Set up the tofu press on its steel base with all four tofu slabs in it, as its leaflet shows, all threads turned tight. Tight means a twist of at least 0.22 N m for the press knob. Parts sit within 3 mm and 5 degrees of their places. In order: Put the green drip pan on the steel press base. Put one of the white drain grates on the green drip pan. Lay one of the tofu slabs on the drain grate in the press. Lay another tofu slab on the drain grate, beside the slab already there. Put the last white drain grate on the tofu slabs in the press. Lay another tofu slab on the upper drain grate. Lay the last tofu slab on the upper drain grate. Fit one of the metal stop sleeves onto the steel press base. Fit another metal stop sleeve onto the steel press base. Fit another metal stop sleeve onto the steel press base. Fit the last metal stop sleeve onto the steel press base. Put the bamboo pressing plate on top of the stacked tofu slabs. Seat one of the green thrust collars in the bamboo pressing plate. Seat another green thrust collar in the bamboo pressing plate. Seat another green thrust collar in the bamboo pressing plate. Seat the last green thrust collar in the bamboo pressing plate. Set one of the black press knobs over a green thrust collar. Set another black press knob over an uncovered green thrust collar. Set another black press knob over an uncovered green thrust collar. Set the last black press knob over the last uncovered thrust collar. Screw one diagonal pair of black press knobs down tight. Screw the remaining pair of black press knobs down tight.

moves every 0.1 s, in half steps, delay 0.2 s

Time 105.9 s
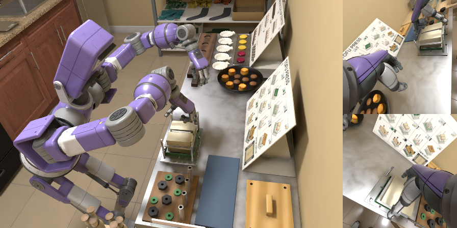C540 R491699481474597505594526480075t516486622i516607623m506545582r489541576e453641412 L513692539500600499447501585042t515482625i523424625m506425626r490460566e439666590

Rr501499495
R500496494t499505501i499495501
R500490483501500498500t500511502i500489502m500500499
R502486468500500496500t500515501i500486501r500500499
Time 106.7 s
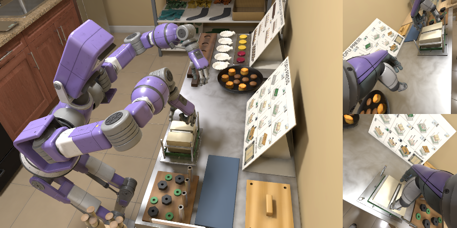C540 R492696472479598504596522480045t515506624i515587625m506544575r490540566e450639404 L513692539500600499447501585042t515482625i523424625m506425626r490460566e439666590

R506488434497502490500t500511500i500488500e472490446
R505488431497502490500t500509500i500495500e469490447
R505488431497500490500t500498500
R507494432498500493500t500503499i500494499m500500498r500500498
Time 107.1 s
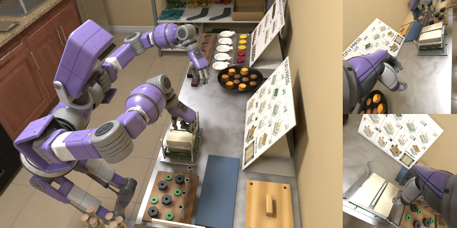C540 R493693458485599503597515479024t515519625i515573625m506544575r490540566e445638392 L513692539500600499447501585042t515482625i523424625m506425626r490460566e439666590

R507500432499500491500t500501500i500498500m500500499r499500500
R506508434499500491500t500503500i500498500
R505516433497502490500t500506499i500496499m500500498r500500499
R506524436497502492500t500501500i500499500m500500501r501500500
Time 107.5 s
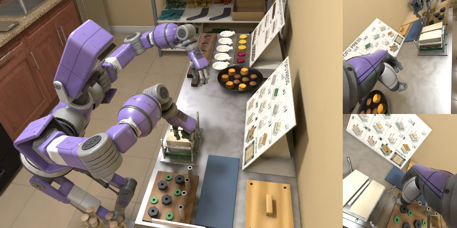C540 R495693444492600502597509479022t515520624i515571625m506544573r490540566e438640381 L513692539500600499447501585042t515482625i523424625m506425626r490460566e439666590

R505528442498500493500t500501500i500502500
R506528446498500493500r500500501
R505524455498500493500e477516472
R502522462e479510477
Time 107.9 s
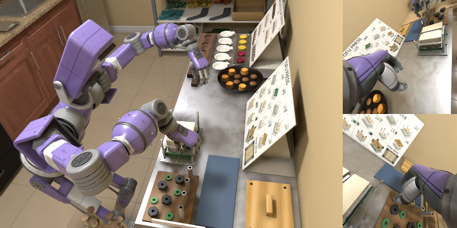C540 R496698431497600501598503478020t515523624i516571625m506543574r490540566e432645372 L513692539500600499447501585042t515482625i523424625m506425626r490460566e439666590

R502514473499500497500
R500510483499500497500
R501504492
hold
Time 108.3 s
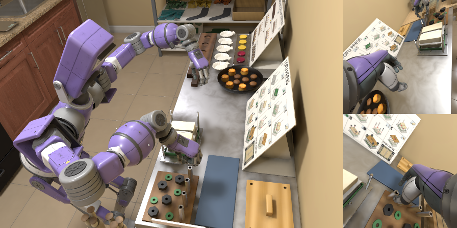C540 R497702425500600500598500478020t515523624i516571625m506544574r490540566e429647368 L513692539500600499447501585042t515482625i523424625m506425626r490460566e439666590

hold
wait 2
R500514500
R500528500
R498534499
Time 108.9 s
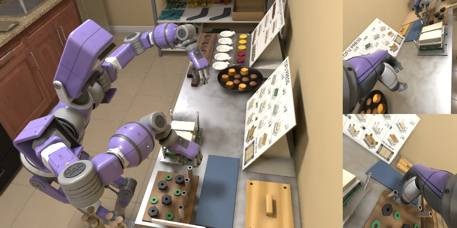C540 R497703424500600500598500478020t515523624i516571625m506544574r490540566e429647368 L513692539500600499447501585042t515482625i523424625m506425626r490460566e439666590

R500530500t500503500i500499500
R500520500t500505500i500497500
R500512500
Rt500504500i500497500
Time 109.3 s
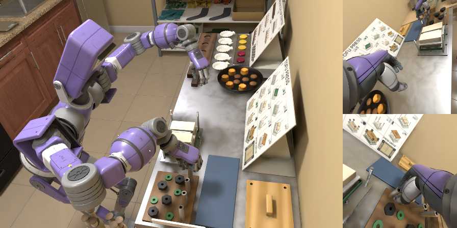C540 R497709424500600500598500478017t515525624i516571625m506544574r490540566e430650368 L513692539500600499447501585042t515482625i523424625m506425626r490460566e439666590

Rt500504500i500497500
Ri500497500
Rt500503500i500497500
Rt500503500i500497500
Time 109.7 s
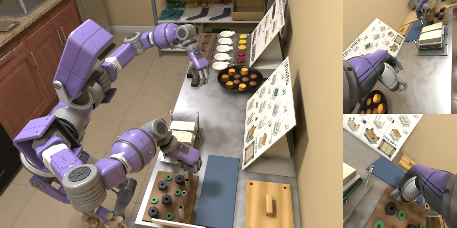C540 R497710424500600500598500478010t515530624i516567625m506544574r490540566e430651367 L513692539500600499447501585042t515482625i523424625m506425626r490460566e439666590

Rt500504500i500497500
Rt500504500i500496500
Rt500504500
Rt500502499i500498499
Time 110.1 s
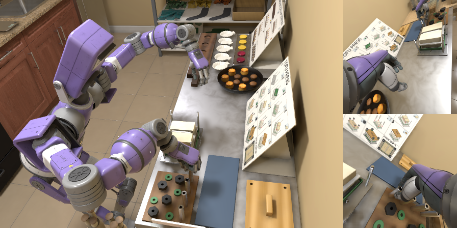C540 R497709424500600500598500478006t515533624i516564625m506544574r490540566e430651367 L513692539500600499447501585042t515482625i523424625m506425626r490460566e439666590

Rt501508497i501493497m500500498r500500498
Rt501513495i502488496m500500497r500500497
Ri502488496m500500497r500500497
R500496500m500500497r500500497
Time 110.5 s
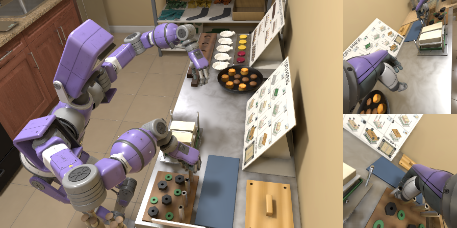C540 R497709424500600500598500478003t516535624i516563625m507544573r490540564e430651367 L513692539500600499447501585042t515482625i523424625m506425626r490460566e439666590

R499476502m500500497r500500497
R502450507m500500497r500500497
R504426519m500500497r500501497
R507414533499496502500e507452526
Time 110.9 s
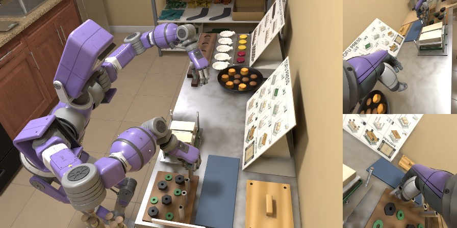C540 R497705425500600500598500478003t516535624i516563625m507544569r490540560e429649368 L513692539500600499447501585042t515482625i523424625m506425626r490460566e439666590

R507412548499494502500m500500497r500501497e512448535
R509414559500494500500e519452544
R513422572500492500500m500500497r500501498e527456553
R515438579500492500500
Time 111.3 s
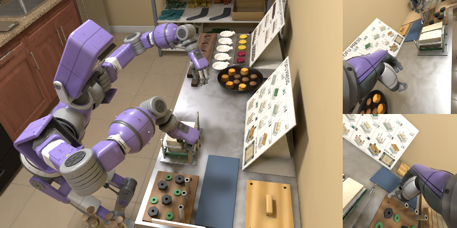C540 R499687434500600500598500481003t516535624i516563625m507544565r490541557e432639375 L513692539500600499447501585042t515482625i523424625m506425626r490460566e439666590

R517458590500490500500
R518482597500490500500m500501499r500501500
R519494606501488498500
R518500603501488498500
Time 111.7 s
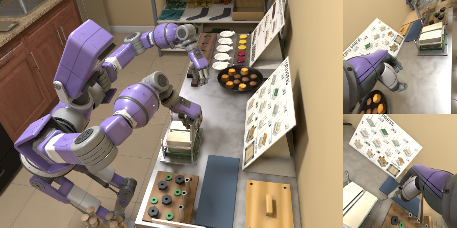C540 R502677452499600500599501488003t516535623i516563625m507544563r490542556e440633389 L513692539500600499447501585042t515482625i523424625m506425626r490460566e439666590

R516500603501488498500
R518500603500488500500e529496586
R517502601500490500500e524498587
R515504594501490498500e520504581
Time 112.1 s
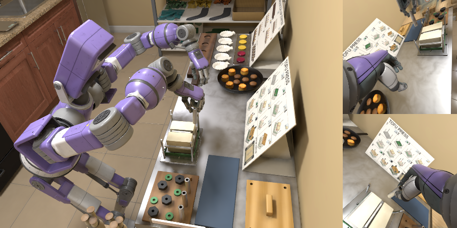C540 R506677474500600499600500497003t516535623i516563625m507545563r490543556e448632407 L513692539500600499447501585042t515482625i523424625m506425626r490460566e439666590

R513510572503492499500
R509518549503494499500e515520538
R506514524e511516517
Re505508504
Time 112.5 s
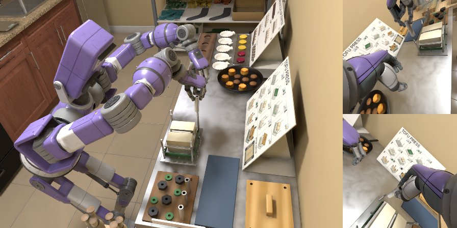C540 R508679490499600500600501503003t516535623i516563625m507545563r490543556e451634420 L513692539500600499447501585042t515482625i523424625m506425626r490460566e439666590

R500500500
hold
hold
hold
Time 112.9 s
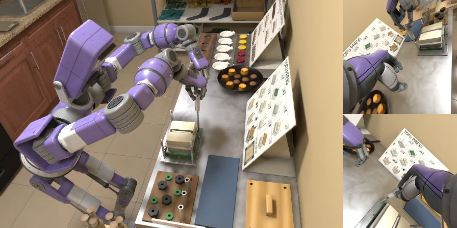C540 R508680491500600500600500503003t516535623i516563625m507545563r490543556e452635421 L513692539500600499447501585042t515482625i523424625m506425626r490460566e439666590

hold
R496502499500498494500
R493508497500498489500
R493514497
R496518499
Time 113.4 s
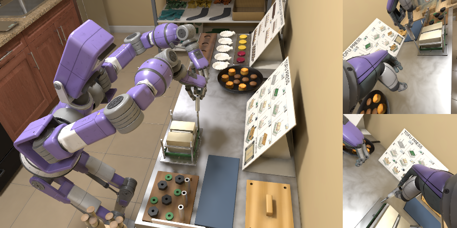C540 R508680491503600500600497504003t516535623i516563625m507545563r490543556e452635419 L513692539500600499447501585042t515482625i523424625m506425626r490460566e439666590

R500514500
hold
hold
hold
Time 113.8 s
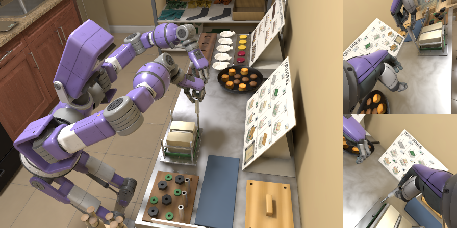C540 R508683490505600500600495504003t516535623i516563625m507545563r490543556e452636418 L513692539500600499447501585042t515482625i523424625m506425626r490460566e439666590

R500510500500514500500
R501520503500528500500e507510526
R501520503498536499500e513524533
R499516502498536499500e515530534
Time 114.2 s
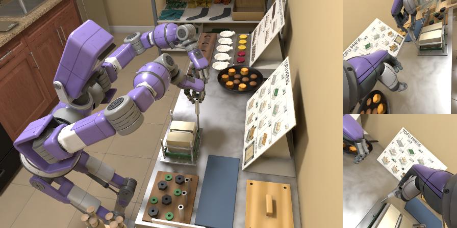C540 R508685490505600500600495494003t516535623i516563625m507545563r490543556e453637421 L513692539500600499447501585042t515482625i523424625m506425626r490460566e439666590

R499514502500538500500e512528535
R499514502501536498500e508520535
R499514502500536500500
R500520500500534500500
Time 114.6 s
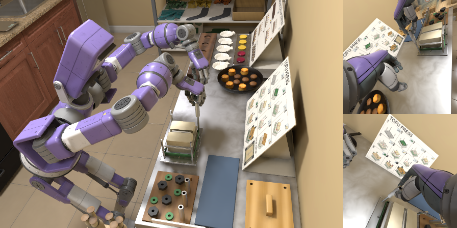C540 R508688491505600499595495468003t516535623i516563625m507545563r490543556e455642428 L513692539500600499447501585042t515482625i523424625m506425626r490460566e439666590

R501532498506522496500
R499548497514506492500
R498560495519498490500e514540458
R498566495521498489500e516558453
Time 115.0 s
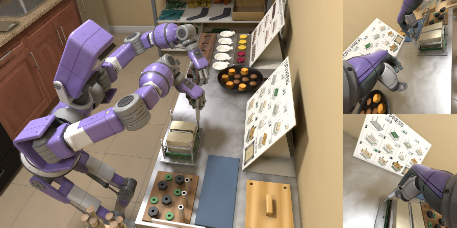C540 R508695491507600503588495453003t516535623i516563625m507545563r490543556e456646430 L513692539500600499447501585042t515482625i523424625m506425626r490460566e439666590

R497560497521498491500e514562454
R497548497516500491500e511556466
R499534497508500495500e505544481
R500522500e504532495
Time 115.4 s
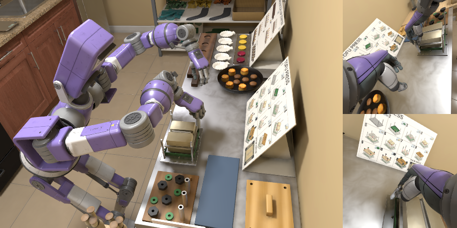C540 R507707491514598516588495453003t516535624i516563625m507545563r490543556e459657421 L513692539500600499447501585042t515482625i523424625m506425626r490460566e439666590

R500508500e502514501
hold
hold
hold
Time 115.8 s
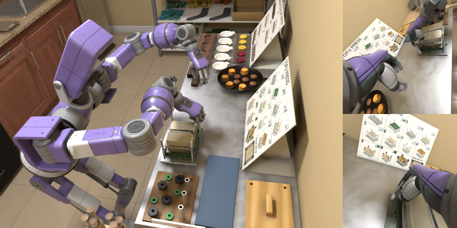C540 R507709491515597517588495453004t516535624i516564625m507545563r490543556e459661420 L513692539500600499447501585042t515482625i523424625m506425626r490460566e439666590

Rt500508498i501491498
Rt500503499i500497499
Rt500499500i500501500
R500500500t500499500i500501500
R500480500t500498500i500502500
R501454498t500501500i500499500
R499428491t500497500i500502500
R496418477499498502500t500491500i500506500m500499504r500499504
R491438447497494503500t499490500m500498507r500498506
